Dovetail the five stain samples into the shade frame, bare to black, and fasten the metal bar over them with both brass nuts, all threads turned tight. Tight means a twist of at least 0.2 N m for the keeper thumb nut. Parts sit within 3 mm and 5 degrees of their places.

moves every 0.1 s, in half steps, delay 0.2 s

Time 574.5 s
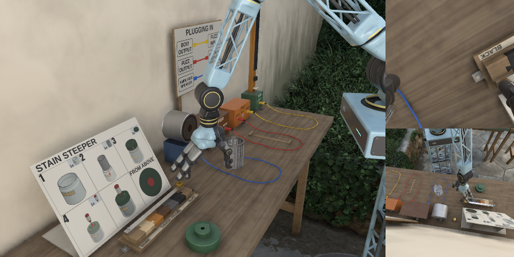C524 R509651496500600503405501468140t500417676i530624657m500581678r470625657e562479500

R508512519504564499500
R502514522504562499500
R487520529504560499500
R471524537505556496500
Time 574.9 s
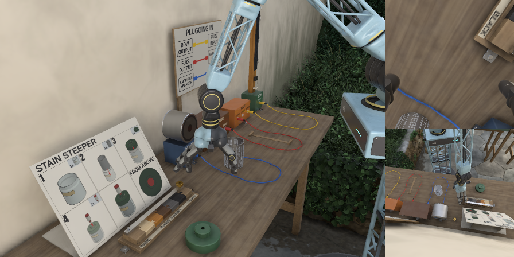C524 R511653500502600505401501516141t500417676i530624657m500581678r470625657e561480493

R451522544503538497500
R439516546502518499500
R433510548502506499500e473538530
R430508548
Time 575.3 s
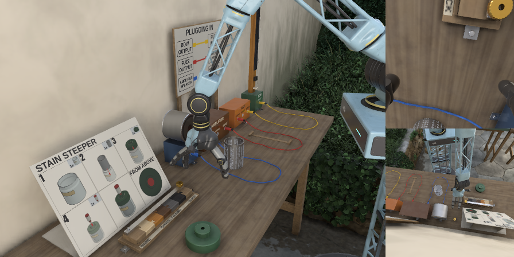C524 R504658508506600506413502549141t500417676i530624657m500581678r470625657e555486491

R431510545
R432510544
R441508539500500503500
R452506533
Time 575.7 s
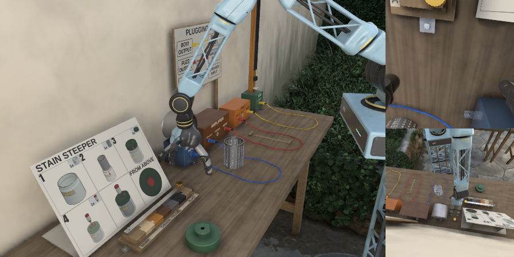C524 R489660518507600507414502550141t500417676i530624657m500581678r470625657e550495497

R467504523
R476502515
R486500509
hold
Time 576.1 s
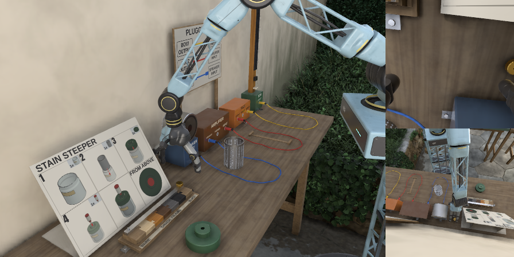C524 R480661525506600506414502550141t500417676i530624657m500581678r470625657e546501502

R500500500
hold
hold
Rt500494498m500506498r500499501
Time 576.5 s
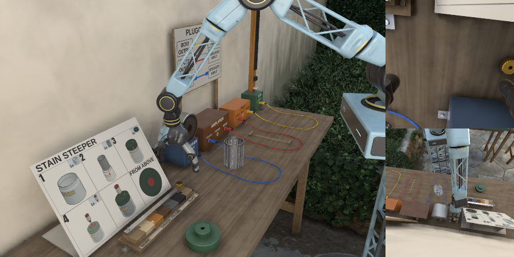C524 R479661526506600507414502550141t500417676i530624657m500581678r470625657e546502503

Rt500482493i500498502m500518493
Rt500472486i500496503m500530487r500495503
Rt500469482i500495503m500530484r500498500
Rr500500498
Rm500510493r500499500
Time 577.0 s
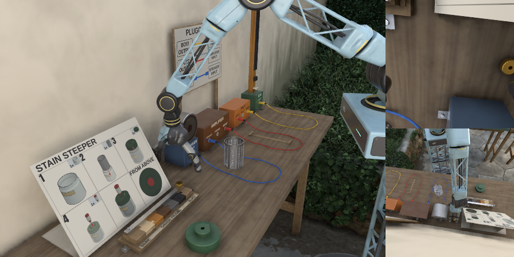C524 R479661526506600507414502550152t500407673i530623658m500593674r470624658e546502502

Rt500495495m500504497r500498501
Rt500498498
hold
R500504500
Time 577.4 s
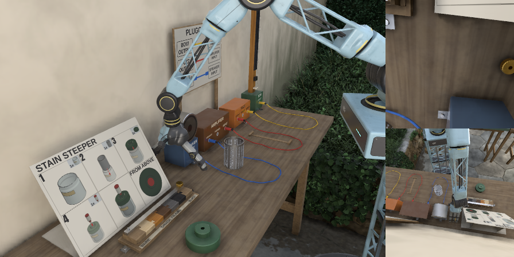C524 R479661526506600507414502550152t500381657i530619660m500618660r470620659e546502502

R498508501
R498510501
R498510501
R498510501
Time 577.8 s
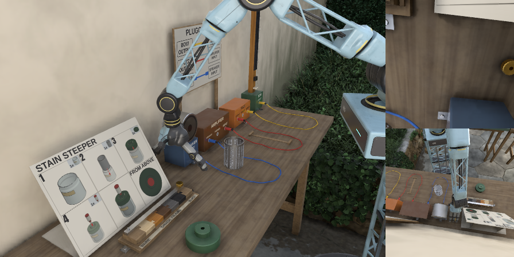C524 R479662526506600507414502550152t500380656i530619660m500619660r470619660e545503503

R498510501
R498510501
R500510500500498500500
R500510500
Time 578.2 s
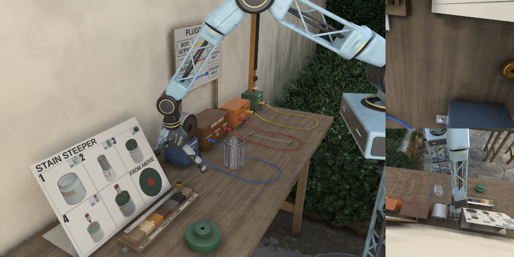C524 R478664526506600507414502550152t500380656i530619660m500619660r470619660e544505503

R500510500
R498510501
R498510501
R500510500
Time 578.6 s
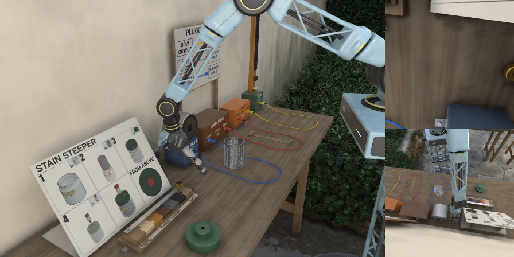C524 R478667526506600507413502549152t500380656i530619660m500619660r470619660e543506503

R500510500
R500510500
R500510500
R500510500
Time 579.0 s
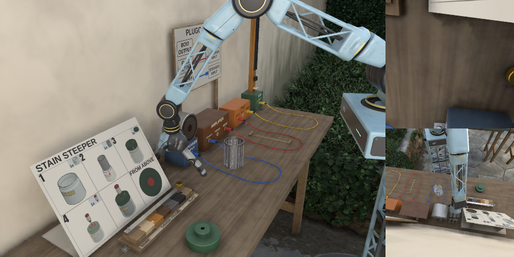C524 R478669526506600507413502549152t500380656i530619660m500619660r470619660e542508503

R500510500
R500510500
R500510500
R500506500
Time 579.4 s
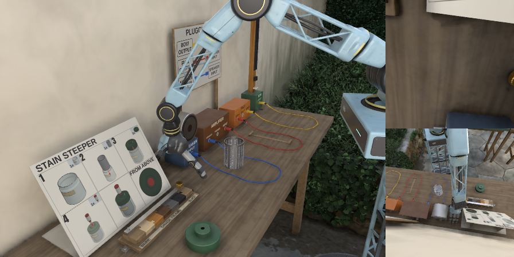C524 R478671526506600507413502549152t500380656i530619660m500619660r470619660e542510503

hold
hold
R504500499
R507500496
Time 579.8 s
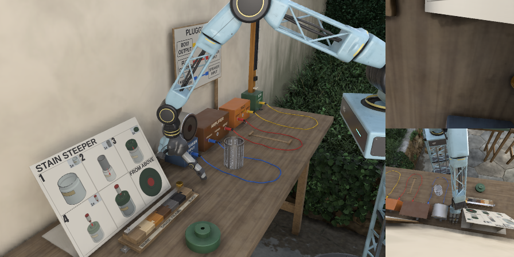C524 R478673526506600507413502549152t500380656i530619660m500619660r470619660e541511503

R510498494
R512498493
R514500491
R516502492
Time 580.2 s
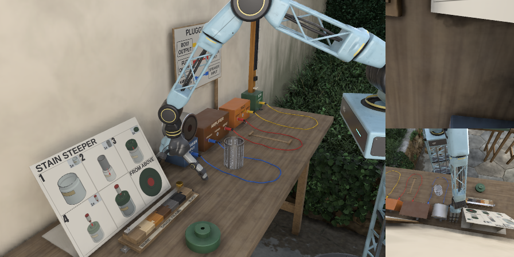C524 R480672525506600507413502549152t500380656i530619660m500619660r470619660e541510503

R519500489
R524500485
R527500483
R533500480
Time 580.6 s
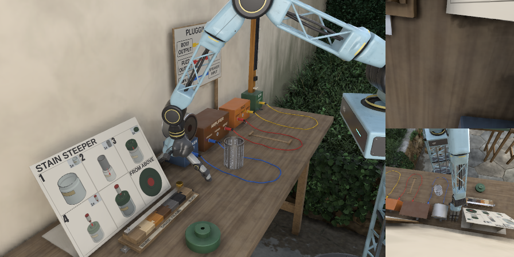C524 R483673523505600507413501549152t500380656i530619660m500619660r470619660e542508502

R536500478
R536500478
R537500479
R536500481
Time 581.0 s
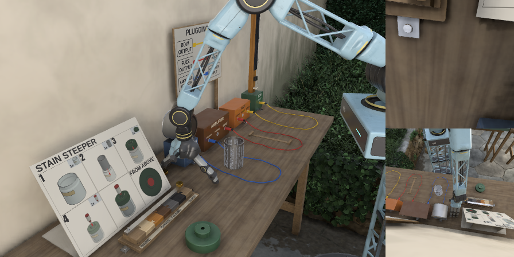C524 R490673518505600507413501549152t500380656i530619660m500619660r470619660e544504499

R535500479
R536500478
R536500478
R535500479
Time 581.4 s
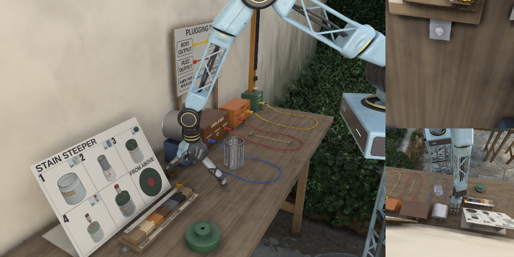C524 R498673514505600507413501549152t500380656i530619660m500619660r470619660e545501496

R536500481
R537500479
R536500478
R535500479
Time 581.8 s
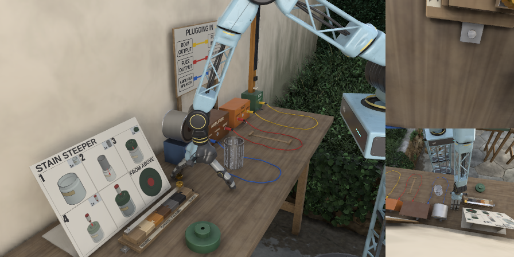C524 R505673509505600507413501550152t500380656i530619660m500619660r470619660e547498493

R530500483
R525500487
R519500489
R514500491
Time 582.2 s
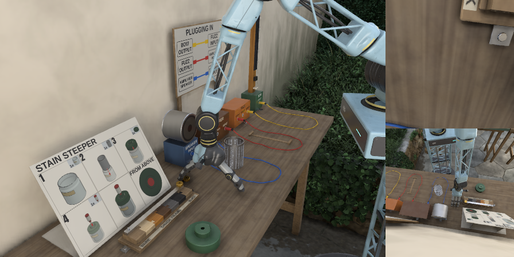C524 R512673505505600507413501549152t500380656i530619660m500619660r470619660e549496490

R503498497
R497496503
R494484505
R494470505
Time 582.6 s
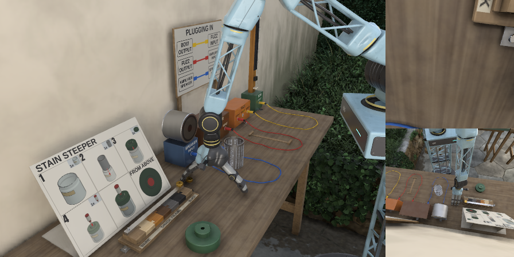C524 R514672504505600507413501549152t500380656i530619660m500619660r470619660e549495489

R494456505
R497450503
R498450501
R500456500
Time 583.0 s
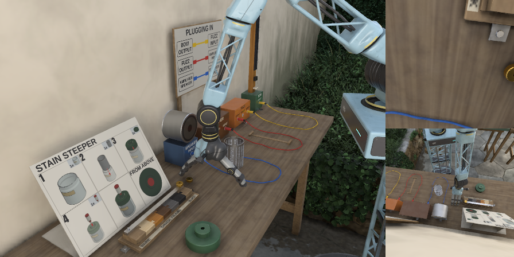C524 R513665505505600507413501549152t500380656i530619660m500619660r470619660e552491489

R500470500
R500482500
hold
hold
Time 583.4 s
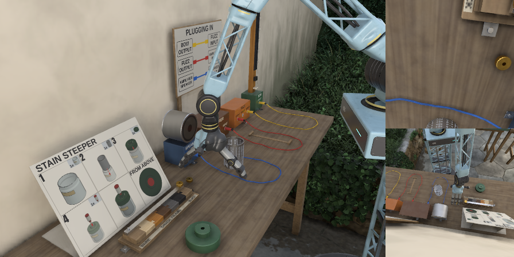C524 R513657504505600507413501549152t500380656i530619660m500619660r470619660e557484489

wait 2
Rt500501500
Rt500504503i500501500m500496503r500501500
Rt500512510i500503499m500487509r500503499
Rt500521517i500502499m500478515r500504498
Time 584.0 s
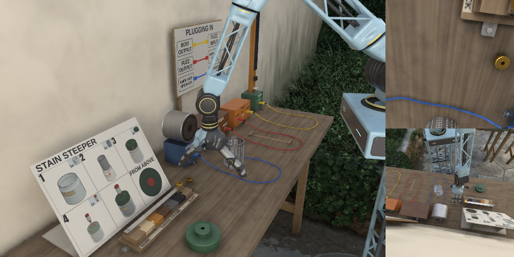C524 R513657504506600507413502549152t500380656i530619660m500619660r470619660e558483489

Rt500524517i500503498m500477514r500504498
Rt500518512i500503498m500484510
hold
hold
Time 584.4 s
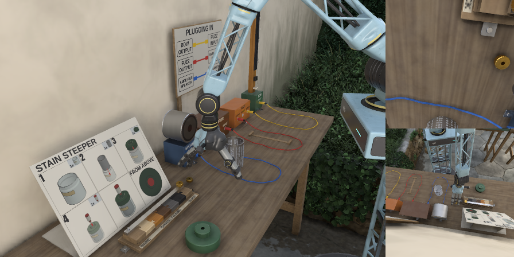C524 R513657504506600507413502549152t500400672i530623658m500596675r470625657e558483489

hold
R500498500500490500500t500503500m500497500
R502494499498476501500t500506500m500494500
R500492497496462501500t500508500m500492500
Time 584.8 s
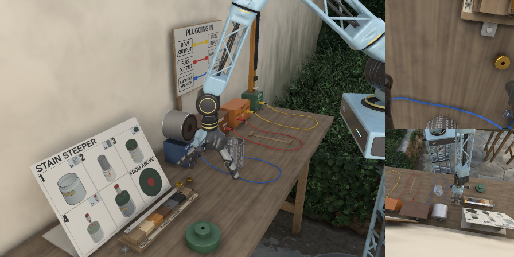C524 R513657504506600507413502549152t500407676i530625657m500591678r470625657e558483489

R499492498496454501500t500509500m500491500
R496492498496450501500t500510499m500490499
R497490497494448502500t500509499m500490499
R499490498496448501500t500507500m500490500
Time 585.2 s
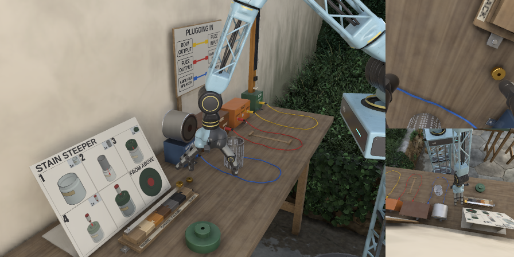C524 R513655504503600505402502521139t500417677i530625657m500580679r470625657e559482493

R497492500496448501500t500506500m500490500
R496496498496448501500t500506500m500489500
R496496501496448501500t500507500m500489500
R496496501497448500500t500508499m500489500
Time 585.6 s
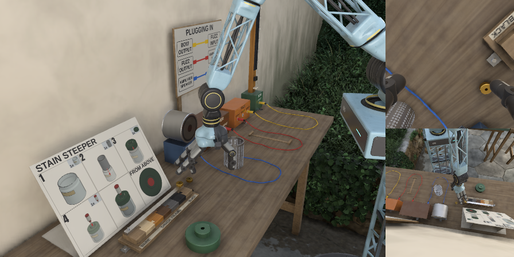C524 R512654503500600503402501482117t500426676i530625657m500567678r470625657e562480501

R494496499497450500500t500508499m500489500
R494498499497450500500t500508500m500489500
R491498502497448500500t500509500m500489500
R490498503500448500500t500509500m500488500
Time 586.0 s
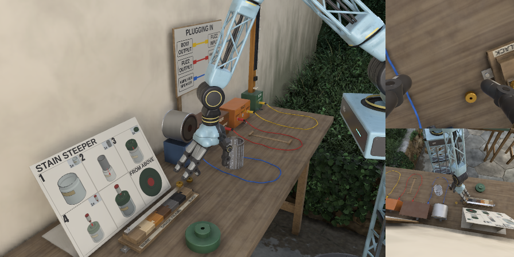C524 R511653503500600501416500446095t500435676i530625657m500553678r470625657e563480509

R488500502500448500500t500510500m500488500
R490500501500448500500t500509500m500489500
R491502505500448500500t500509500m500495500
R490504506500448500500t500510500m500496500
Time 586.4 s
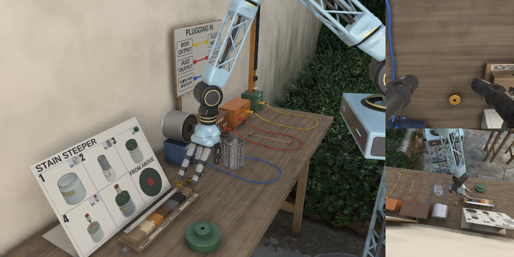C524 R508653504500600500444500417071t500445676i530625657m500539678r470625657e564482516

R487504506500450500500t500511500
R484504506500450500500t500512500
R485504507500448500500t500503500m500494499
R485506507500448500500t500511498i500497503m500480495r500497502
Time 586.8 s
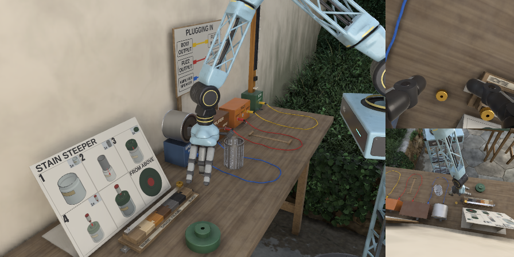C524 R506653505500600500479500402054t500456676i530625657m500534678r470625657e563485523

R484508508500448500500t500502500i500499500m500501500r500500499
R482510510500448500500t500503500m500502501r500501499
R482510510498448501500i500502498m500511502
R479510509500450503500
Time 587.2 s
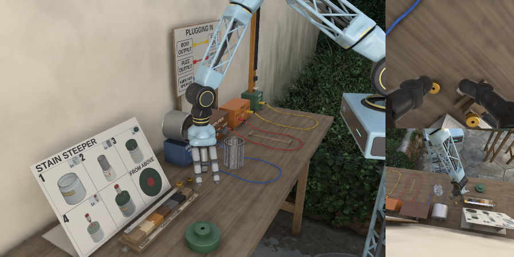C524 R503655506501600500519500402039t500463675i530623659m500526677r470623658e563489531

R481512511501450502500t500501500
R479514509500448500500
R478516511500448500500e495538544
R479518512500448500500
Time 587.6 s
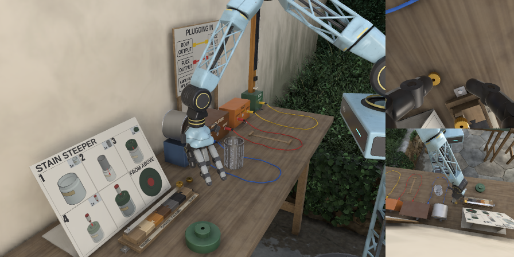C524 R498657509500600500555500416046t500464676i530625657m500533678r470625657e562495538

R479518512500450500500
R481518508500456500500
R484514508500464500500
R488510507500474500500
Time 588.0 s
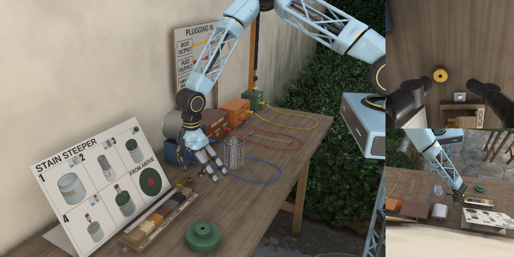C524 R494661511501600500582499443046t500464676i530625657m500533678r470625657e561503546

R493508504498482501500
R496504501
hold
hold
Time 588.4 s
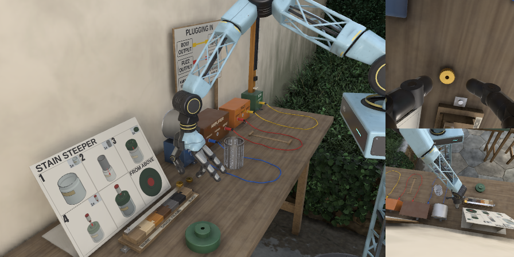C524 R491663512501600499591499459046t500464676i530625657m500533678r470625657e560509550

hold
R500502500
R500506500
R500510500
R500512500502498499500
